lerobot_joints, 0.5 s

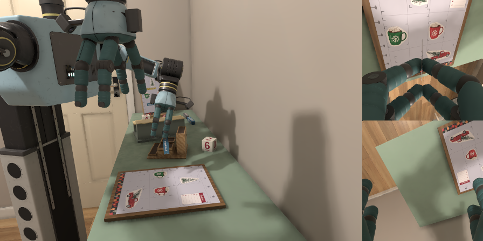R joints -19 125 30 116 123 -83 -51, 401 -282 322, 0 0 -100, 0 100 0, 112, tips 19 -66 131, 19 66 131, -19 66 131, -19 -66 131. L joints 61 40 -73 119 -98 73 2, 366 4 151, -9 -47 -88, 36 -84 41, 0, tips 19 5 130, 19 -7 130, -19 -5 132, -19 5 132. Torso joints 728. Base. Camera 597 -616 367, -24 94 -26, 97 24 -3
{"right_j1.pos": -18.5, "right_j2.pos": 124.7, "right_j3.pos": 30.5, "right_j4.pos": 116.3, "right_j5.pos": 122.7, "right_j6.pos": -82.6, "right_j7.pos": -51.0, "right_grip.pos": 100, "right_thumb_x.pos": 18.6, "right_thumb_y.pos": -65.8, "right_thumb_z.pos": 131.2, "right_index_x.pos": 18.6, "right_index_y.pos": 65.7, "right_index_z.pos": 131.2, "right_middle_x.pos": -18.6, "right_middle_y.pos": 65.7, "right_middle_z.pos": 131.2, "right_ring_x.pos": -18.6, "right_ring_y.pos": -65.7, "right_ring_z.pos": 131.2, "left_j1.pos": 60.7, "left_j2.pos": 40.0, "left_j3.pos": -72.8, "left_j4.pos": 118.5, "left_j5.pos": -97.5, "left_j6.pos": 72.6, "left_j7.pos": 2.4, "left_grip.pos": 0, "left_thumb_x.pos": 18.7, "left_thumb_y.pos": 4.8, "left_thumb_z.pos": 130.3, "left_index_x.pos": 18.6, "left_index_y.pos": -6.5, "left_index_z.pos": 130.5, "left_middle_x.pos": -18.6, "left_middle_y.pos": -5.2, "left_middle_z.pos": 131.6, "left_ring_x.pos": -18.6, "left_ring_y.pos": 5.4, "left_ring_z.pos": 131.6, "t1.pos": 728.2, "forward.pos": 0.0, "left.pos": 0.0, "turn_left.pos": 0.0}

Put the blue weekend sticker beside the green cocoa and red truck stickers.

{"right_j1.pos": -18.5, "right_j2.pos": 124.7, "right_j3.pos": 30.5, "right_j4.pos": 116.3, "right_j5.pos": 122.8, "right_j6.pos": -82.6, "right_j7.pos": -51.0, "right_grip.pos": 100, "right_thumb_x.pos": 18.6, "right_thumb_y.pos": -65.8, "right_thumb_z.pos": 131.2, "right_index_x.pos": 18.6, "right_index_y.pos": 65.7, "right_index_z.pos": 131.2, "right_middle_x.pos": -18.6, "right_middle_y.pos": 65.7, "right_middle_z.pos": 131.2, "right_ring_x.pos": -18.6, "right_ring_y.pos": -65.7, "right_ring_z.pos": 131.2, "left_j1.pos": 58.0, "left_j2.pos": 18.9, "left_j3.pos": -83.8, "left_j4.pos": 107.9, "left_j5.pos": -111.1, "left_j6.pos": 71.5, "left_j7.pos": 13.2, "left_grip.pos": 0, "left_thumb_x.pos": 18.7, "left_thumb_y.pos": -4.5, "left_thumb_z.pos": 125.5, "left_index_x.pos": 18.6, "left_index_y.pos": 7.9, "left_index_z.pos": 122.9, "left_middle_x.pos": -18.6, "left_middle_y.pos": 12.7, "left_middle_z.pos": 122.4, "left_ring_x.pos": -18.6, "left_ring_y.pos": -12.4, "left_ring_z.pos": 122.0, "t1.pos": 728.3, "forward.pos": -0.2, "left.pos": 0.1, "turn_left.pos": 0.0}
